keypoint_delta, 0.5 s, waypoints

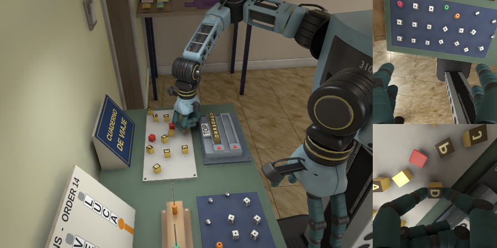R -10 600 744, 0 100 0, 73 0 69, 15, tips 19 -15 131, 19 16 131, -19 -19 81, -19 12 105. L 190 413 285, 0 100 0, -21 0 98, 112, tips 19 66 131, 19 -66 131, -19 -66 131, -19 66 131. Base. Camera 1504, -2 62 79, 100 3 0

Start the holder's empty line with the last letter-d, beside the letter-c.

R601448529504500519493501482t500504499i500492497m500498504r500508490 L501500500 B500500500
